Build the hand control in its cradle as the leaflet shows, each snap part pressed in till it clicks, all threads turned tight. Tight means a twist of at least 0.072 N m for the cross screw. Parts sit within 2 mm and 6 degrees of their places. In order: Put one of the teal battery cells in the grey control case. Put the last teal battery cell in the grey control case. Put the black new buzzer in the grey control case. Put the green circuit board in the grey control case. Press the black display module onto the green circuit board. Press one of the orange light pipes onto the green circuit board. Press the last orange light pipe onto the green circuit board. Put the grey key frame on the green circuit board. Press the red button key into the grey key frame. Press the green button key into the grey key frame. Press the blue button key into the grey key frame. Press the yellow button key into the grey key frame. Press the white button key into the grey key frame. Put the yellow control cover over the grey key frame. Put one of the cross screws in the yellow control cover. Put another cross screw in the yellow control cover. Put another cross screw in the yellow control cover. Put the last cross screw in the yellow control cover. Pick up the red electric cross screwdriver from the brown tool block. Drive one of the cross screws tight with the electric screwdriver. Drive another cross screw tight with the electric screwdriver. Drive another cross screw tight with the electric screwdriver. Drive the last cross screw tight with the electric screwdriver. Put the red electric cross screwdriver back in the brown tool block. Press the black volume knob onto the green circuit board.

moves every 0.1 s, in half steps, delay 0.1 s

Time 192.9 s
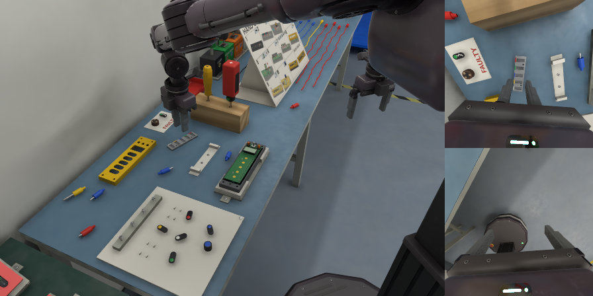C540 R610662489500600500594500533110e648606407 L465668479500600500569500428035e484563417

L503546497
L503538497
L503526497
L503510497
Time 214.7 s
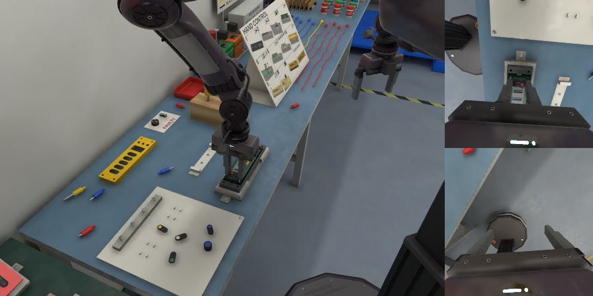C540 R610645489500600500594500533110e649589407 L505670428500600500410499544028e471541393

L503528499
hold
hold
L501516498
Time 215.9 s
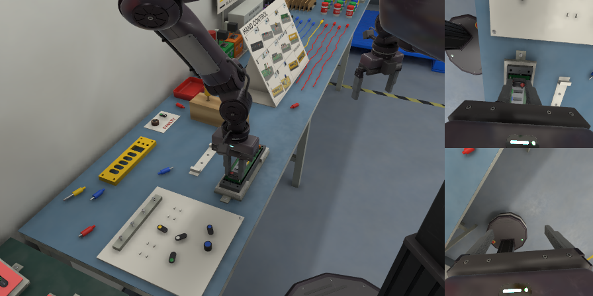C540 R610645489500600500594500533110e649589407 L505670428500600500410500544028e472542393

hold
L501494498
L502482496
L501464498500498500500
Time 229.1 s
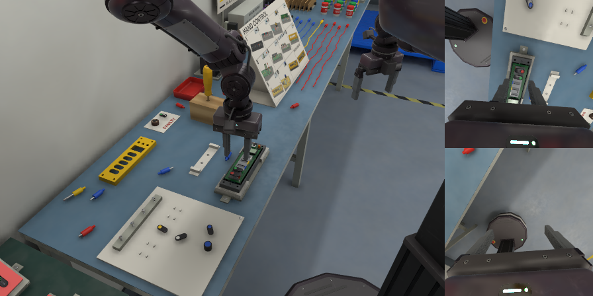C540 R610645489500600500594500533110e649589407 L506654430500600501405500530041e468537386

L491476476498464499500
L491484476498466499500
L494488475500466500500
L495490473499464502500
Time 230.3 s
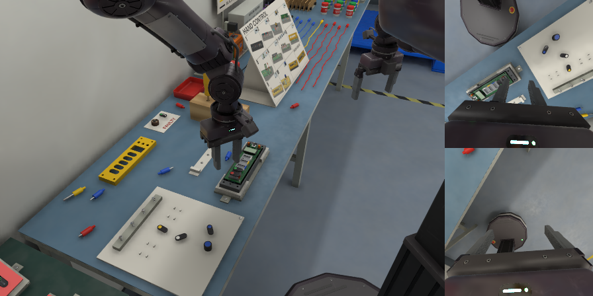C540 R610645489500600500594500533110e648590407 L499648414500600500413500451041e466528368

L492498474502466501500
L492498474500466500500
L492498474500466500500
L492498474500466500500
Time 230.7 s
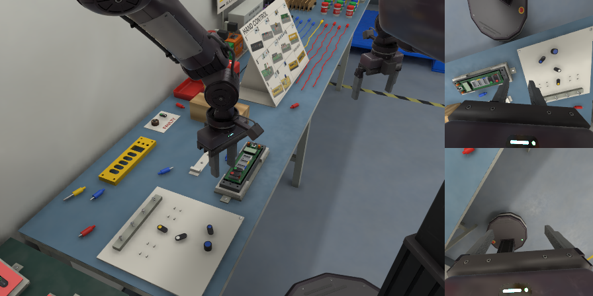C540 R610645489500600500594500533110e648590407 L497648408500600501431501427041e467525362

L492498474500466500500
L493500477500464500500
L494500475500464500500
L492500474500466500500
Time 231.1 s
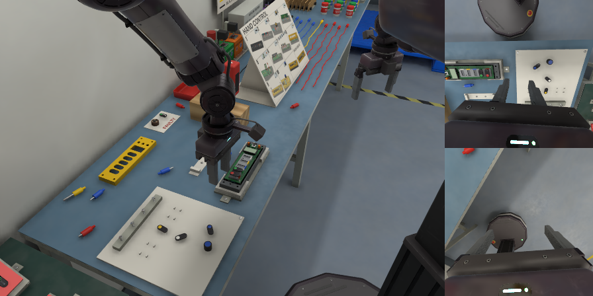C540 R610645489500600500594500533110e648590407 L495648402500600500454500411041e467522358

L492502474500466500500
L493504472500466500500
L492506474500466500500
L491508476499466502500
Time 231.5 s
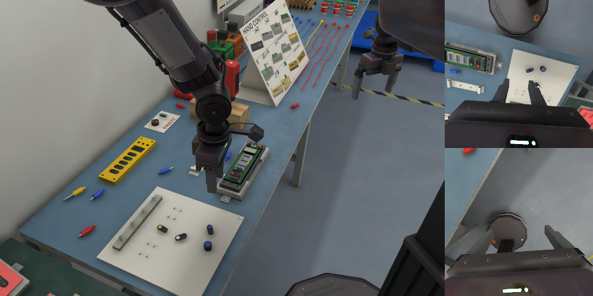C540 R610645489500600500594500533110e648590407 L493649398500600500475501403041e468520356

L492510474499466502500
L492516474500464500500
L492522474500464500500
L493534477500468500500
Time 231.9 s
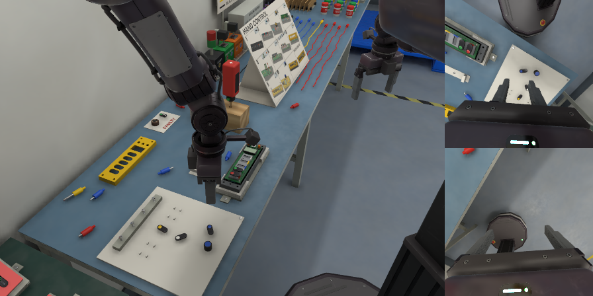C540 R610645489500600500594500533110e648590407 L490652392500600500502500400041e468520355

L494542480502472501500
L498542486502482501500
L502534492500492500500
L503518499
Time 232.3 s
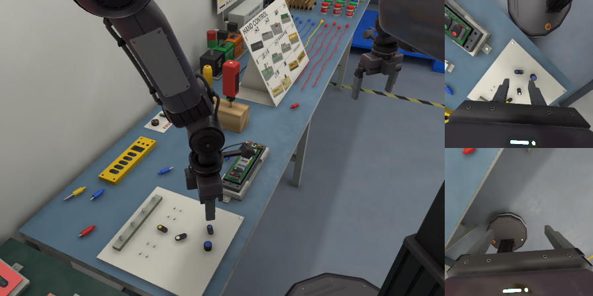C540 R610645489500600500594500533110e648590407 L489661389500600500520500402041e468524357

hold
hold
hold
L503510499
L503524499
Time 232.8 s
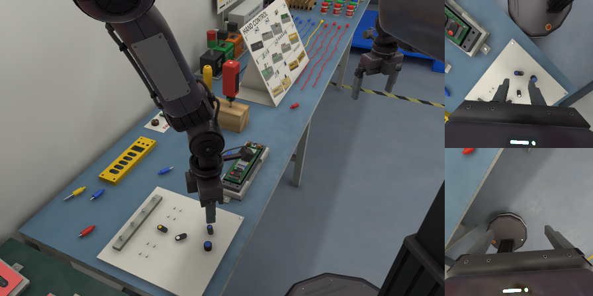C540 R610645489500600500594500533110e648590407 L489662389500600500520500402041e468526358

L504538500e499530530
L502548501
L501546503499500502500
L503540497
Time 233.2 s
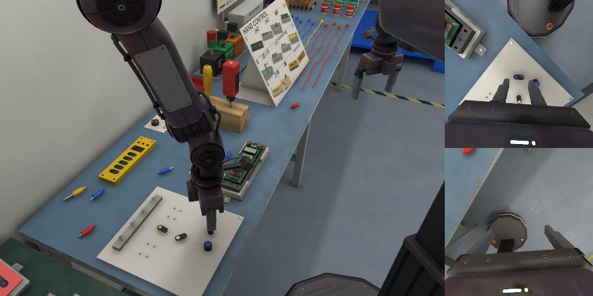C540 R610645489500600500594500533110e648589407 L489671389500600500520500402041e468532364

L503528497
L503518497
L503510499
hold
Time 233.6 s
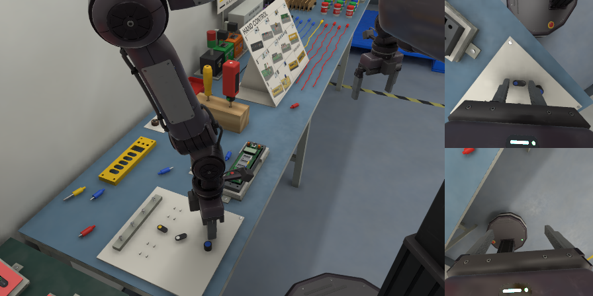C540 R610645489500600500594500533110e648589407 L489678389500600500520500402041e469538368

hold
hold
L501498498500500500460
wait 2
L503498499
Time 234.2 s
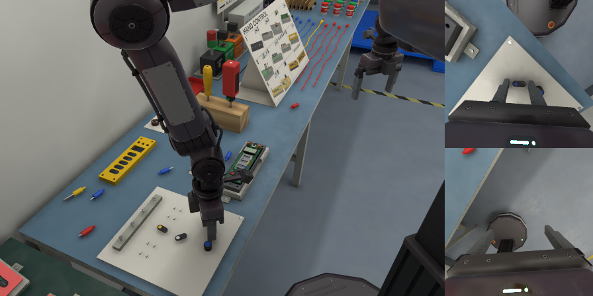C540 R610645489500600500594500533110e648589407 L489678389500600500520500402041e469538368

hold
hold
hold
hold
L503490499
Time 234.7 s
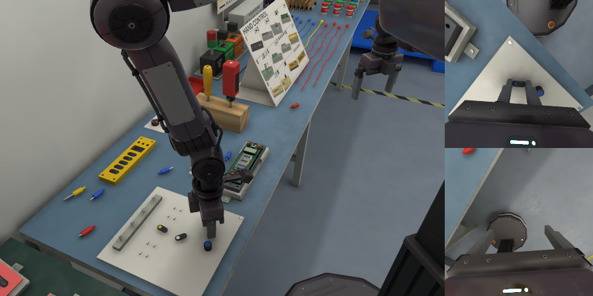C540 R610645489500600500594500533110e648589407 L489678389500600500520500402028e469538368

L503476499
L503454499
L502430501
L505416509500494500500
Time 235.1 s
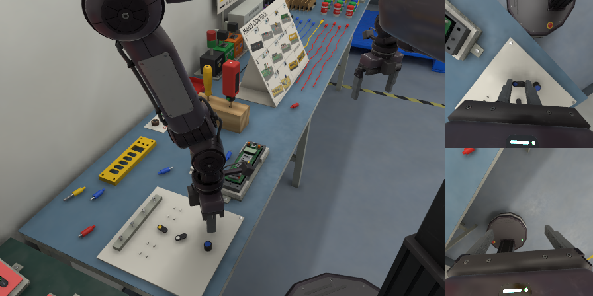C540 R610645489500600500594500533110e648590407 L489671389500600500520500402028e468534365

L512412521500486500500
L519422540500478500500
L524444553500472500500
L527468561500468500500
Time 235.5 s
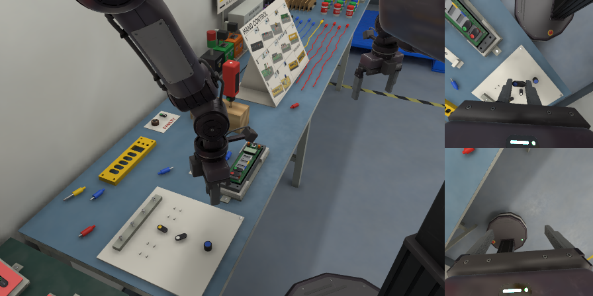C540 R610645489500600500594500533110e648589407 L492653395499600500532500405028e468523357

L528486564500466500500
L529494562500466500500
L528498559500466500500
L527498561500466500500
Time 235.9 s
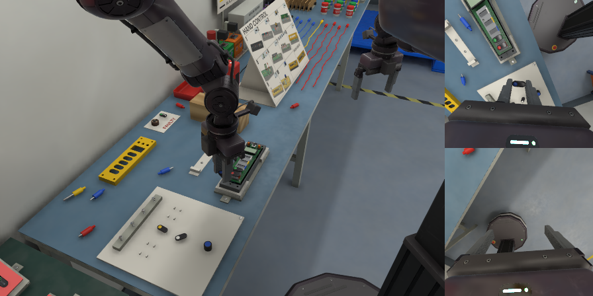C540 R609645489500600500594500533110e648590407 L498651409500600500555500417028e467527363

L528498559500468500500
L530500560500466500500e503528556
L527502561500466500500
L527510561500468500500
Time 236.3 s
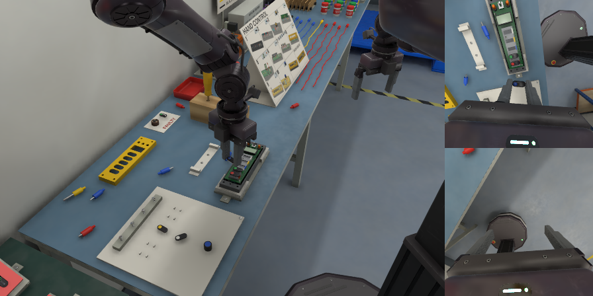C540 R610645489500600500594500533110e648589407 L504651423500600500575500433028e467534374

L528522559500466500500
L525538551501470503500
L520558538501478503500
L513560524502486501500
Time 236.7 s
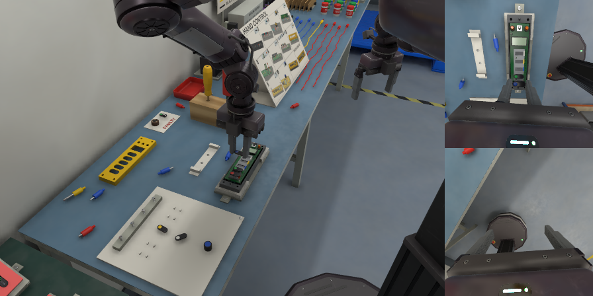C540 R610645489500600500594500533110e649589407 L509658435499600499588500452028e471542386

L507546510
L502526501
L501510498
hold
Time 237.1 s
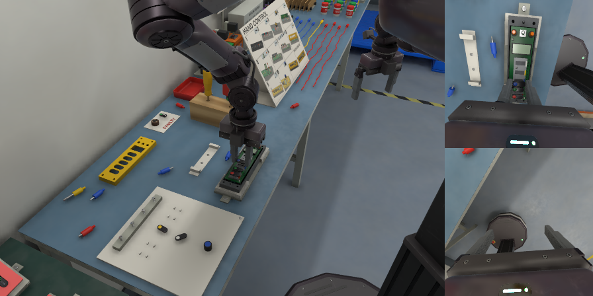C540 R610645489500600500594500533110e649589407 L510667437499600500590501456028e474549391

hold
hold
L503504499
L503510499
L503512499499500497500
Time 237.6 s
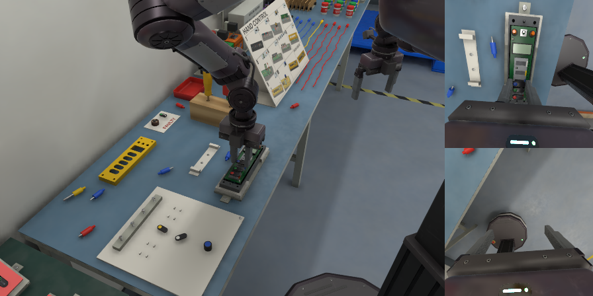C540 R610645489500600500594500533110e649589407 L510668437499600500590501456028e475549391

L503508499
L503504499500500500500
hold
hold
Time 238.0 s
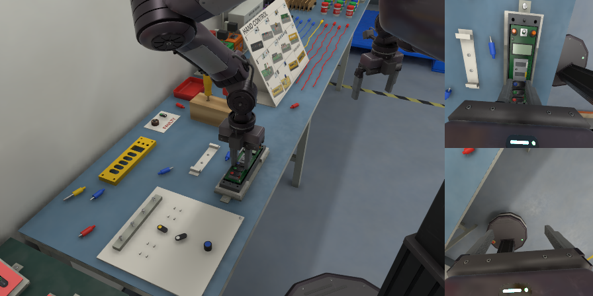C540 R610645489500600500594500533110e649589407 L510669438500600500590500456028e475550392

L502508496
L502516496
L501522498
L501528498
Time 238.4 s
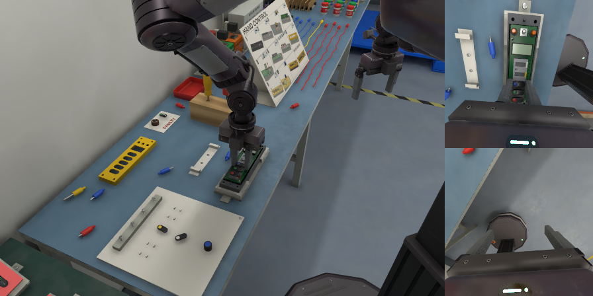C540 R610645489500600500594500533110e648589407 L510670437500600500590500456028e475550392

L501530498
L502528496
L502516496
L502504496
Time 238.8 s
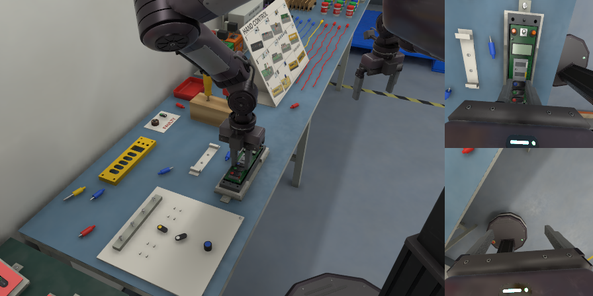C540 R610645489500600500594500533110e648589407 L510670437500600500590500456028e476551392

L502502496
hold
hold
hold
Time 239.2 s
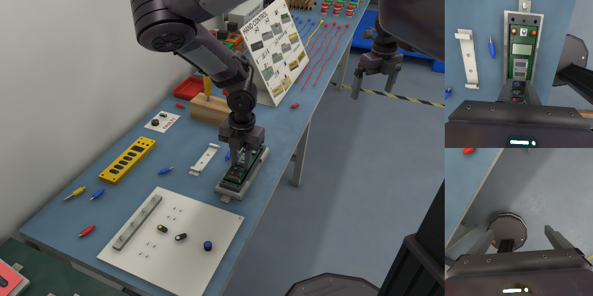C540 R610645489500600500594500533110e648590407 L510670438500600500590499456028e475551391

L503502499500500500513
hold
hold
hold
hold
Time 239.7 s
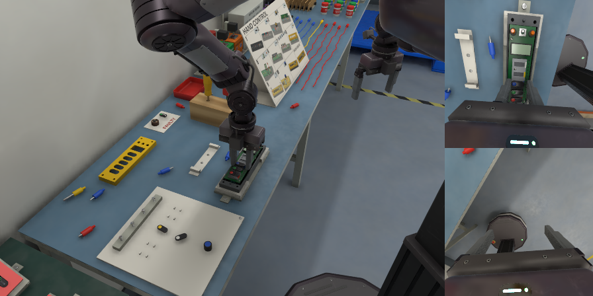C540 R610645489500600500594500533110e649589407 L510670438500600500590499456040e475551391

hold
L501496498
L502482496
L501466498e489480499
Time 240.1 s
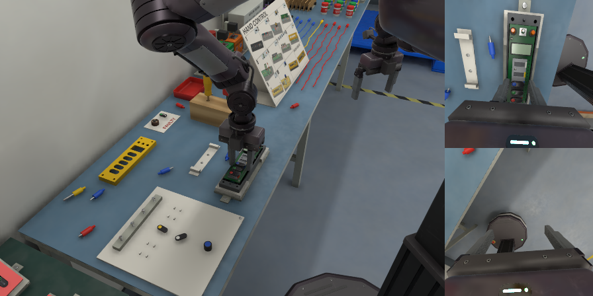C540 R610645489500600500594500533110e649589407 L510670437500600500590499456041e475551391

L498442495
L492424490
L477422474500502500500
L460430457
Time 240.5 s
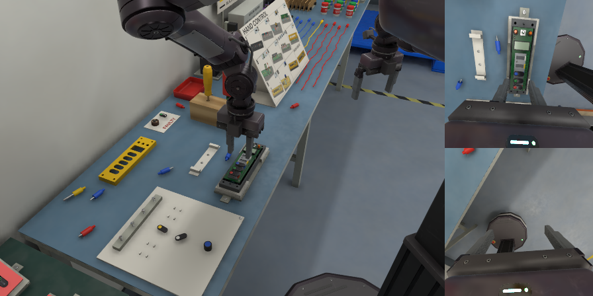C540 R610645489500600500594500533110e649589407 L507654435500600500590500456041e470541385

L443454441500504500500
L434476432499506502500
L432492427
L431498431500504500500
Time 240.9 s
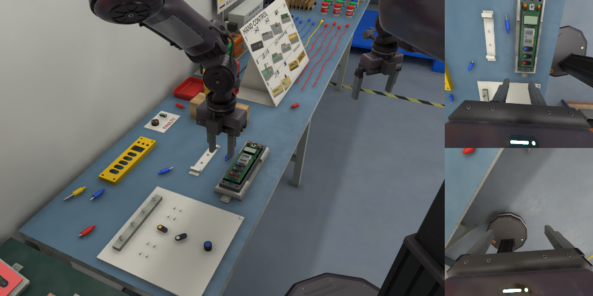C540 R610645489500600500594500533110e649589407 L495647423500600500588500453041e467532373

L431498429500506500500
L431498429500506500500
L430500428500504500500
L430502428500504500500
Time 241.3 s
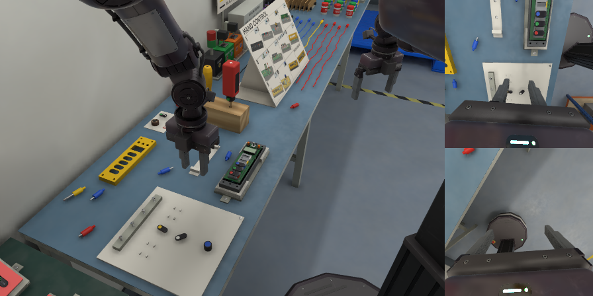C540 R610645489500600500594500533110e648589407 L479648407500600500586500450041e467523360

L433510430500504500500
L437524436502504501500
L450544451502504501500
L466560464
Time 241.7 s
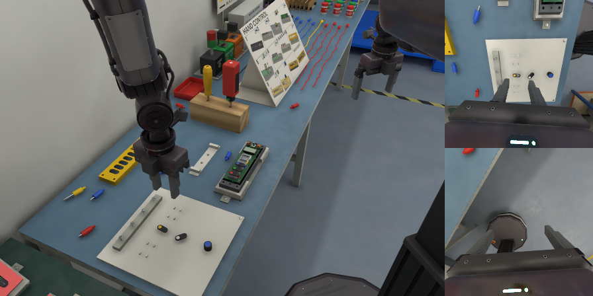C540 R610645489500600500594500533110e648589407 L464652393500600500585500447041e468517354

L486552483
L497536492499500502500
L501516498
L503504499
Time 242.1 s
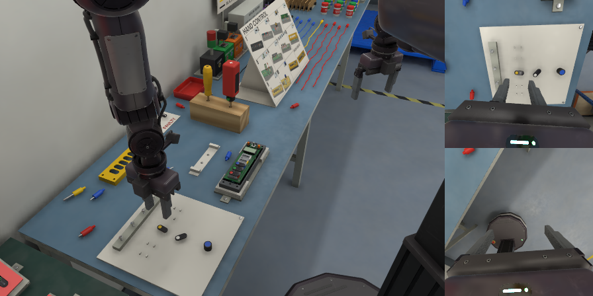C540 R609645489500600500594500533110e648589407 L460662390500600500584500446041e468524358

hold
hold
L503508499
L504522500
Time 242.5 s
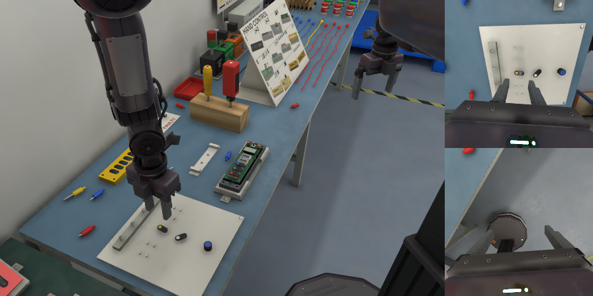C540 R610645489500600500594500533110e648589407 L460663390499600500585500447041e468524358

L504538500
L503548499e500538533
L504548500
L502538501
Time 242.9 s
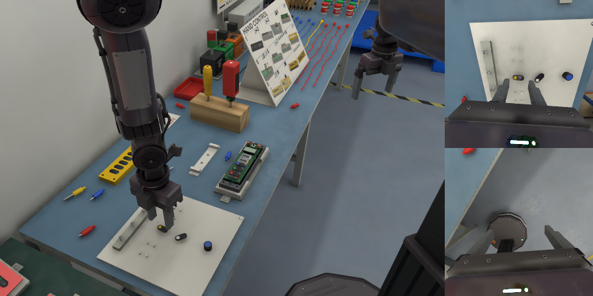C540 R610645489500600500594500533110e648589407 L461672390500600500585500447041e468530363

L503528497
L503518499500500500500
L503508499
hold
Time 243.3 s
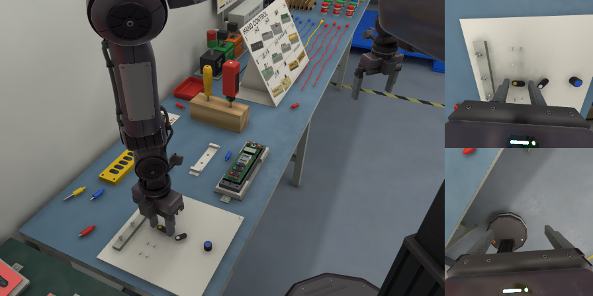C540 R610645489500600500594500533110e648589407 L461678390500600500585500447041e468536367

hold
L503498499500500500460
hold
hold
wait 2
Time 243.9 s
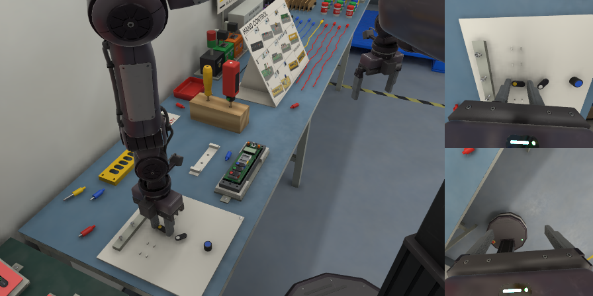C540 R610645489500600500594500533110e648589407 L461678390500600500585500447029e469537367

hold
L503496499
L501484498
L500466500
L502440501
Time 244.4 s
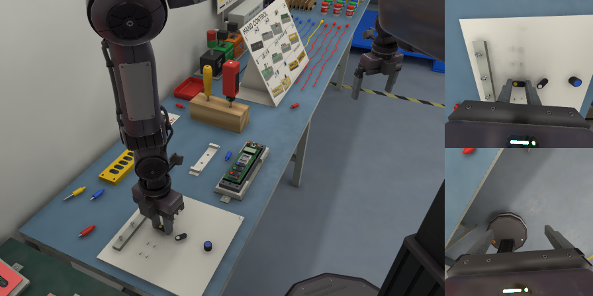C540 R610645489500600500594500533110e648589407 L461677390500600500585500447028e468535366

L506420501
L517412510
L529414524
L546432543500498500500
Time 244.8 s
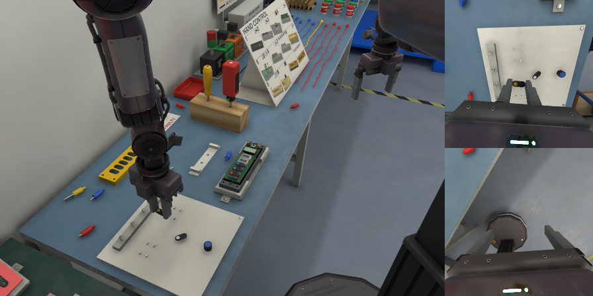C540 R610645489500600500594500533110e648589407 L462661391500600500585500447028e467524358

L560454561500496500500
L569478571500494500500
L570494572500494500500
L571498570500496500500
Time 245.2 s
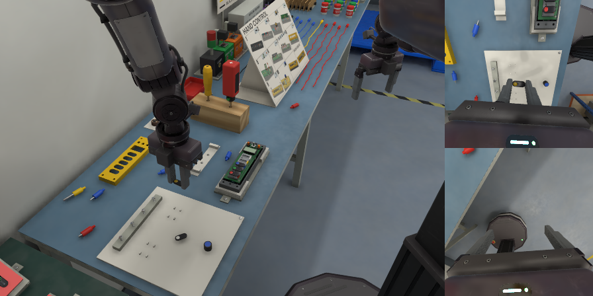C540 R610645489500600500594500533110e648589407 L474651403500600500586500449028e467521357

L574498569500496500500
L573498571500496500500e499540565
L573500571500496500500
L570500572500494500500
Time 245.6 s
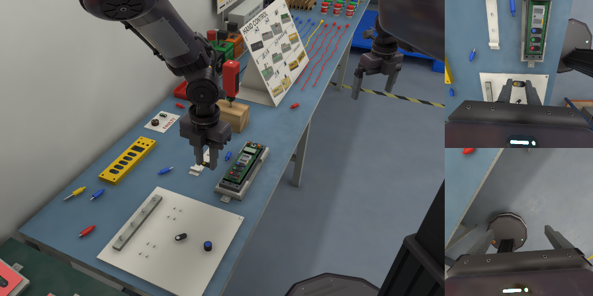C540 R610645489500600500594500533110e648589407 L489651419500600500588500452028e467530369

L571502570500494500500
L570512567500496500500
L565530561500496500500
L550550545
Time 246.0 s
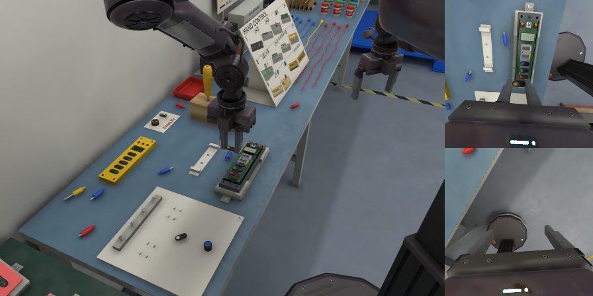C540 R610645489500600500594500533110e649589407 L504652435500600500589500455028e469539384

L530564529502498501500
L514556513
L505536503
L501516498500500500500
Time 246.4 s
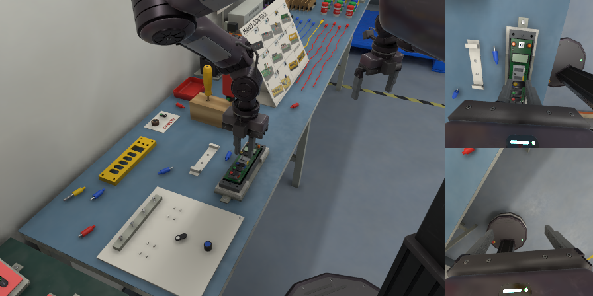C540 R610645489500600500594500533110e649589407 L512664442500600500590500457028e475549394

L502504496
hold
hold
L500504500e502498510
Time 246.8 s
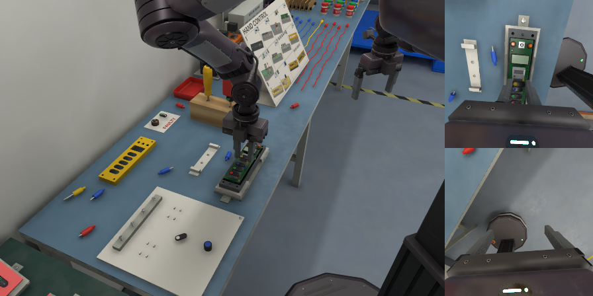C540 R610645489500600500594500533110e649589407 L512667442500600500590500457028e476551394

L499510502
L499510502
L503508499
L503504499
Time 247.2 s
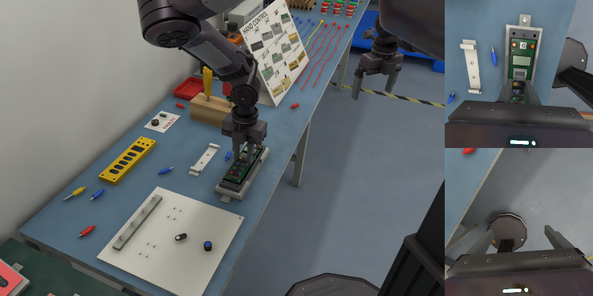C540 R610645489500600500594500533110e649589407 L511669443500600500590500457028e477551396

hold
L501500498
hold
L501502498
L501508498
L501516498
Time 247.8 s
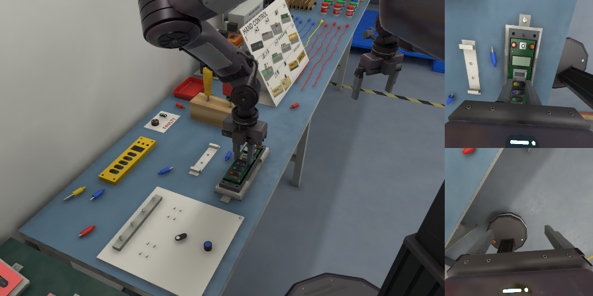C540 R610645489500600500594500533110e649589407 L512669443500600500590500457028e477551396

L503522499
L501528498
L501530498
L501528498
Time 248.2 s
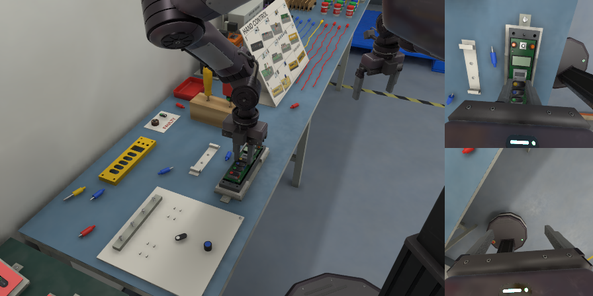C540 R610645488500600500594500533110e648589407 L512669443499600500590501457028e478552396

L502516496
L502504496
L502502496
hold
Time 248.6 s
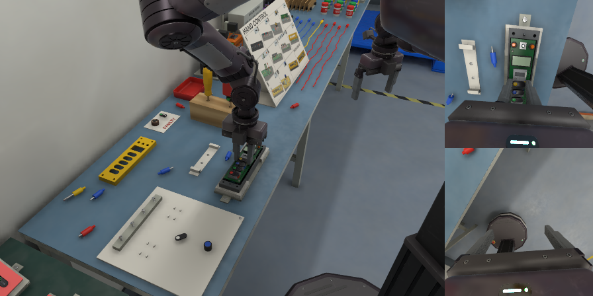C540 R610645489500600500594500533110e648589407 L512669443500600499590500457028e477552396

hold
L503502499
L503502499500502500513
hold
